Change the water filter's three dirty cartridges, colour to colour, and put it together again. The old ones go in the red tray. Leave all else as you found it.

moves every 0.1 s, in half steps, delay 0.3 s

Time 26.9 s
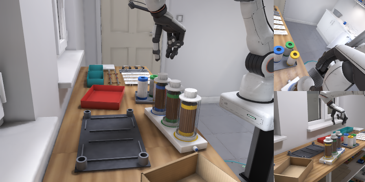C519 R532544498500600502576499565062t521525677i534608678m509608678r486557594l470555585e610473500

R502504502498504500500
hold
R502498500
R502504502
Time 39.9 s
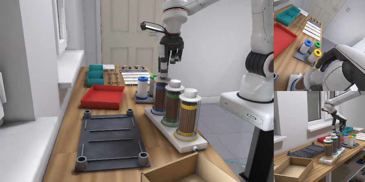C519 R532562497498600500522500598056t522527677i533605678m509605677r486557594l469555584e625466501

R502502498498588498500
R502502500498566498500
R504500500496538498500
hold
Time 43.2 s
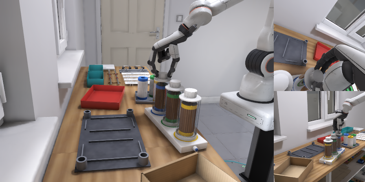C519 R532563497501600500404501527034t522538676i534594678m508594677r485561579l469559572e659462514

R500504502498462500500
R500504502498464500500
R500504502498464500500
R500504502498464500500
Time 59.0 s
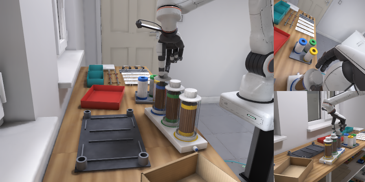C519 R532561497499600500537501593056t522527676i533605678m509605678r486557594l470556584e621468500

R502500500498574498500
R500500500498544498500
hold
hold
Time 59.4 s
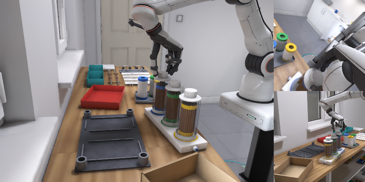C519 R532561497499600501588500547056t522527676i533605678m509605678r486557594l470556584e605475500

hold
R504502502t500502500i500499500m500498500
R504504502t500507500i500493500m500493500
R504502500498498500500t500512500i500489500m500488500
R502500500t500511500i500489500m500488500
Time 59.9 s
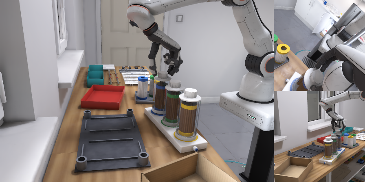C519 R532561497500600500594500535056t522527676i533605678m509605678r486557594l470556584e602477502

R502498502500498500500t500504500i500496500m500495500
R502498502500494500500t500506498i500497499m500497498
R502500502500472500500t502525493i499489497m500489496r500501496l500500497
R502500502500448500500t504542485i497480494m499481492r500500496l501500496
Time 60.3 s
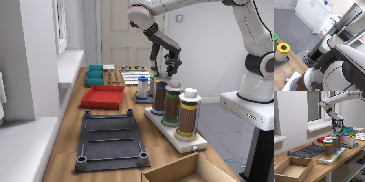C519 R532562497500600499593500536038t522536677i534595678m509595678r486557594l470556584e602477502

R504498502500424500500t504547482i497478493m499478491r500500496l501501496
R502498502500410500500t504547482i497477493m499477491r500500496l501501496
R502498502500406502500r500500496
R502498502500404502500r500501496l500501497
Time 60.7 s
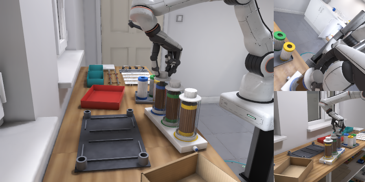C519 R532562497500600499584500554035t522537676i534593678m509593677r486557591l470556582e605476500

R502498504502404502500m500478491r500501496l500501497
R502498504502402500500t503544483i497480493m500480491r500501496l500501497
R502498504500404500500t503542485i497481494m500482492r499501496l500501497
R502500504500406502500t502539486i497482494l500501497
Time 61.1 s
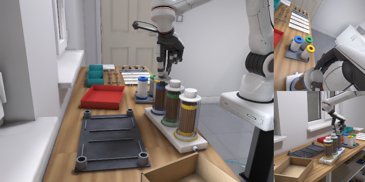C519 R532562497501600499530501595034t522538676i534593678m508592677r486557586l470557577e620468500

R502500504498404502500t502538487i497483495m499483493r499502498l500501498
R502500504498406502500t502537488r500502498
R502500504500418502500m499484494
R502502502500428502500t501536488i498483495r500501499
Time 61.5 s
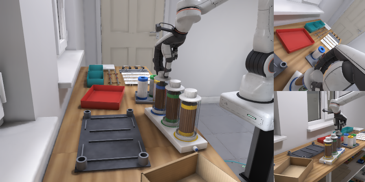C519 R532562497501600500458500591034t523537676i534593678m509592677r486559581l469559573e640462507

R504502502498436500500
R504502504498446500500
R502502504498456500500t501539486i498481494m500482492
R502502502498462500500
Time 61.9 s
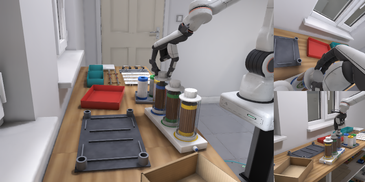C519 R532562497501600501415500553034t523538676i533593678m508592678r486560580l469559572e656462513

R504502502498462500500t501540486
R504502502498462500500
R502502502498464498500
R502502502498464498500
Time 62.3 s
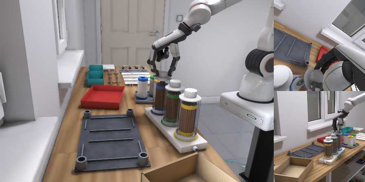C519 R532561497500600502401500513034t523538676i534593678m508593677r486561580l469559572e661462514

R502502502496462498500t501538486
R502502502496462498500
R502502500498462498500
R502502500498458498500
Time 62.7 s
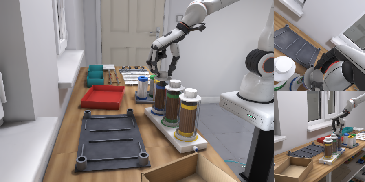C519 R532561497500600502401500485034t523538676i534593678m508593678r486561580l469559572e661462512

R502502500498454498500
R502500500498452498500
R502500500498448498500
R502500500498440498500
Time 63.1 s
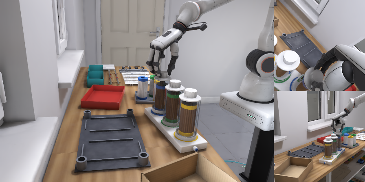C519 R532561497499600502410500456034t522538676i534593678m508593677r486561580l469559572e657462512

R502500500498430498500
R502500500498420496500
R502500500500412496500
R502498502500406496500
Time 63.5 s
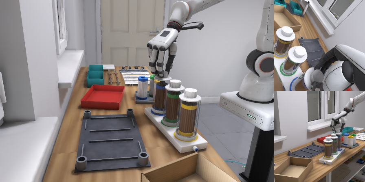C519 R532561497498600502435500424034t522538676i534593678m508593678r486561580l469559572e647462513

R502498502500404496500
R502498500500414496500
R500498500500428496500
R500496500500452496500
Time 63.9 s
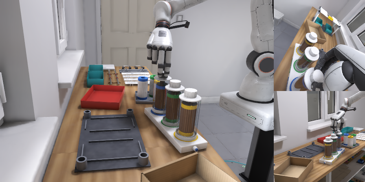C519 R532562497498600501495501400034t521538676i534593678m508593678r486561580l469559572e627465516

R500490500
R502488500
hold
R500496500502500500500
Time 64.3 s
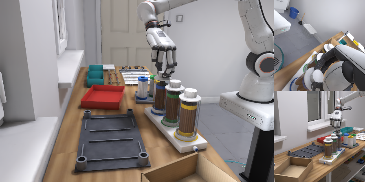C519 R532562497499600499547500412034t521538676i534593678m508593678r486561580l469559572e612471516

hold
R502496500
R504482500500508500500
R504458500498520500500
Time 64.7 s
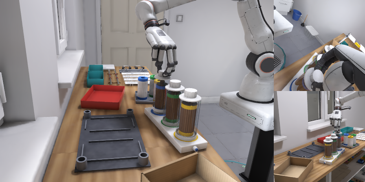C519 R532560497499600500548500412034t521538676i534593678m508593678r486561580l469559572e612471516

R502430502500532500500
R502412502500542500500t504538487i496481494
R502402500500548502500
R502396500500552502500
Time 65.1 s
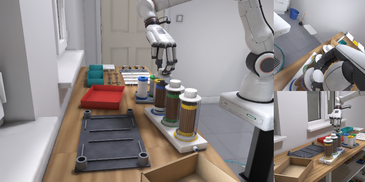C519 R532557497500600500542500409034t521538676i534593678m508593678r486561580l469559572e614470516

R502392502500552502500
R502392502500552500500
R491406509500556500500
R470428523500562502500
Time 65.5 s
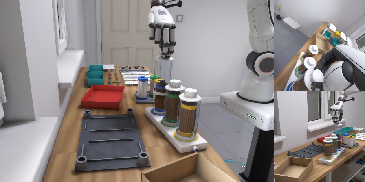C519 R532536497500600500508501400034t522538676i533593678m508593678r486561580l469559572e626465516

R445460541500566502500
R429490555500564502500
R417508562500562502500
R415514564502562502500
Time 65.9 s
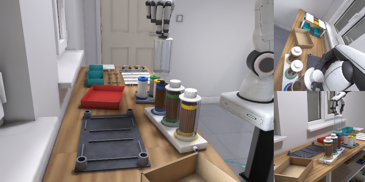C519 R529517500500600501465501406034t522538676i533593678m508593678r486561580l469559572e636463515

R423530559502558504500
R432554550502550504500
R453578536502536504500
R474594520504520504500
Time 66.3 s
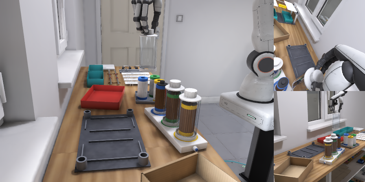C519 R512516512502600500426501433034t522538676i533593678m508593678r486561580l469559572e632464516

R491604509504508504500
R500606502502502504500
R504608502
R504608502
